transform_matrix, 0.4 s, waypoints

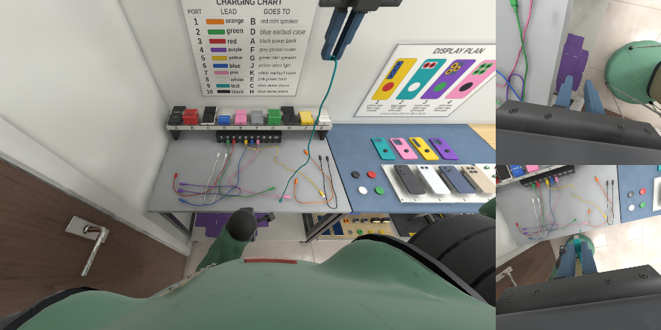R 454 -228 1412, 17 -3 -99, -17 -99 0, 12. L 336 -61 845, 28 -18 -94, -95 10 -30, 21. Base. Head -9 54. Camera 128 -16 1550, 57 -9 -81, -16 -99 0
right matrix: 0.971 -0.167 0.168 0.454 -0.164 -0.986 -0.030 -0.228 0.171 0.001 -0.985 1.412; gripper: 0.012
left matrix: -0.148 -0.949 0.277 0.336 -0.978 0.100 -0.181 -0.061 0.144 -0.298 -0.944 0.845; gripper: 0.021
base: 0.000 0.000 0.000
head: -0.164 0.948

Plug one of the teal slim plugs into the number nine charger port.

right matrix: 0.972 -0.167 0.168 0.456 -0.164 -0.986 -0.030 -0.242 0.171 0.001 -0.985 1.383; gripper: 0.000
left matrix: -0.148 -0.949 0.277 0.336 -0.978 0.100 -0.182 -0.061 0.145 -0.298 -0.944 0.845
